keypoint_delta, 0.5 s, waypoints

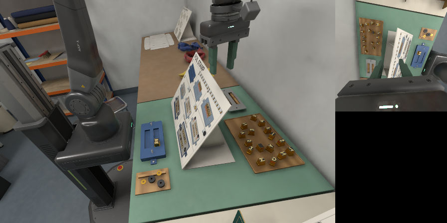R 123 212 437, 0 100 0, -94 0 -34, 44. Base. Camera 541, -9 62 78, 99 14 0

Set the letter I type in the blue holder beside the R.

R614590492498501508504501494 B500500500
